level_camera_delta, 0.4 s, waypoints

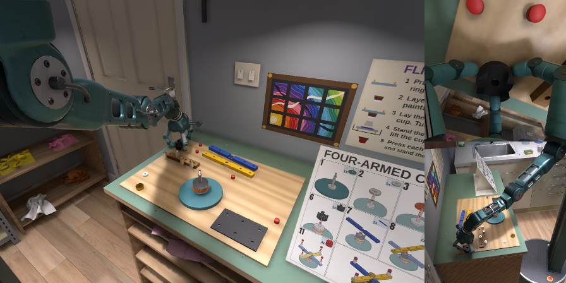R -149 535 882, 0 100 0, -57 1 -82, 54, tips 0 -35 141, 30 18 141, -31 18 141. Base. Camera 547, -1 50 87, 100 1 0

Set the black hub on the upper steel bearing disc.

R500502500499501500488t500504500i493496495m509495494 B500500500
